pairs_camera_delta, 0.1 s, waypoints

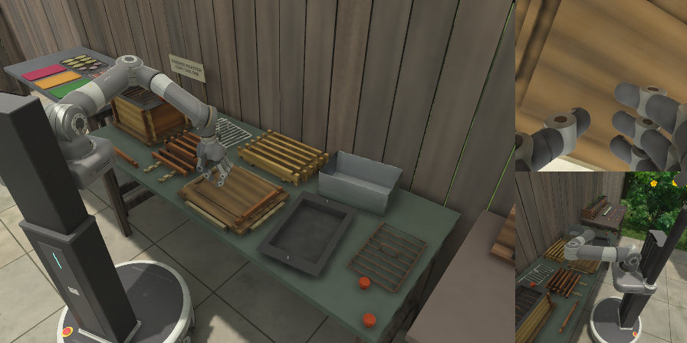R -170 24 1518, 8 81 58, 95 12 -30, 21, tips 0 -23 175, 30 21 178, 0 21 178, -30 21 178. Base. Camera 1016, -4 -80 -59

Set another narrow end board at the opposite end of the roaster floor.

position x=-63 y=-20 z=+36 rotation rx=-0.3 ry=-7.5 rz=-4.0 grip=-1 thumb thumb_x=+0 thumb_y=+0 thumb_z=+0 index index_x=+0 index_y=+0 index_z=+0 middle middle_x=+0 middle_y=+0 middle_z=+0 ring ring_x=+0 ring_y=+0 ring_z=+0 | base forward=+0 left=+0 turn_left=+0.0
